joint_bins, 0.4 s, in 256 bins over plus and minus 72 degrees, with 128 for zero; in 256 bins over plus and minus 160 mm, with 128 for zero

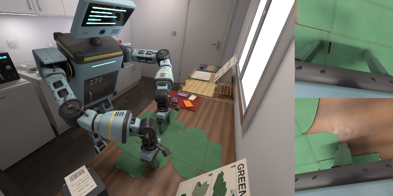R joints 93 15 -75 52 63 -76 26, 665 -153 14, 17 2 -98, 17 -98 1, 0. L joints 119 16 -124 84 88 -56 80, 561 105 16, 17 3 -99, 18 -98 0, 109. Torso joints 432. Base. Camera 879 -470 586, -55 68 -49, 78 63 0

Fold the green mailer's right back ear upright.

129 128 128 130 128 127 129 1 128 128 128 128 128 128 128 255 128 128 128 128
